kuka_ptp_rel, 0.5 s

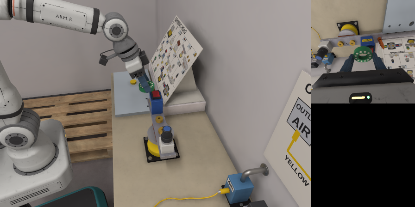R joints 10 -5 114 -3 48 8, 503 -85 242, 36 -10 -93, 28 96 0, 54. Torso joints 433. Camera 267 -687 673, 32 71 -63, 91 -42 -2

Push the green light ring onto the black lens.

PTP_REL {A1 15.14, A2 4.08, A3 -5.35, A4 2.34, A5 1.10, A6 -5.57}
GRIP(43.6)
